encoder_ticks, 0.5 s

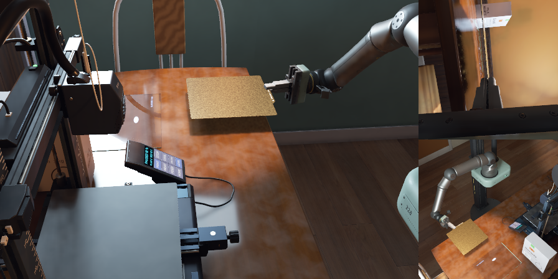R joints 96 81 16 65 70 87 -52, 293 -576 46, 98 20 2, -2 0 100, 1. Torso joints 490. Camera 587 505 646, -9 -81 -58, -99 10 1
3135,2967,2226,2783,2842,3039,1451,1,490

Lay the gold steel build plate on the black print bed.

3137,2905,2241,2867,2856,3019,1434,0,490
